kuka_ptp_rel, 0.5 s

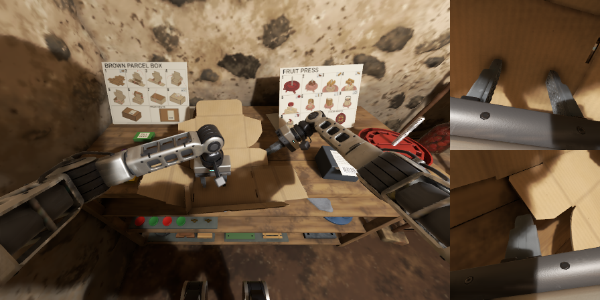R joints 59 25 -51 35 101 -84 -8, 565 -183 826, -5 72 -69, -5 69 72, 0. L joints 59 19 -76 92 61 -94 73, 418 39 815, -1 0 -100, -7 100 0, 60. Torso joints 405. Base. Head 0 45. Camera 120 0 1281, 71 0 -71, 0 -100 0

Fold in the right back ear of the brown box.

R: PTP_REL {A1 -7.07, A2 12.46, A3 -0.13, A4 31.68, A5 2.03, A6 4.52, A7 17.60}
L: PTP_REL {A1 -0.04, A2 0.01, A3 -0.02, A4 -0.06, A5 -0.03, A6 0.08, A7 -0.06}
L: GRIP(60.0)
